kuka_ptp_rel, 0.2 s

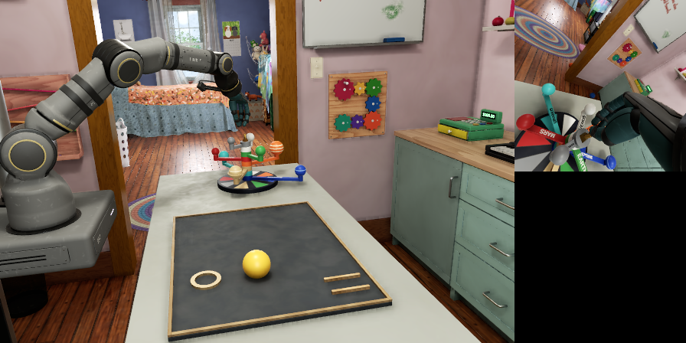R joints -16 45 31 59 -16 44 -10, 547 366 202, 0 0 -100, 64 77 0, 2, tips 13 34 103, 18 48 104, 3 50 105. Torso joints 558. Base. Camera 406 -877 421, 14 95 -29, 99 -16 -5

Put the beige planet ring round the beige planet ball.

PTP_REL {A1 -2.29, A2 -4.67, A3 -1.62, A4 10.93, A5 -1.09, A6 -6.92, A7 5.66}
GRIP(6.9)
SET_thumb({thumb_x -1.0, thumb_y -6.9, thumb_z 2.6})
SET_index({index_x 0.0, index_y 2.2, index_z 1.4})
SET_middle({middle_x 0.0, middle_y -0.1, middle_z 1.1})
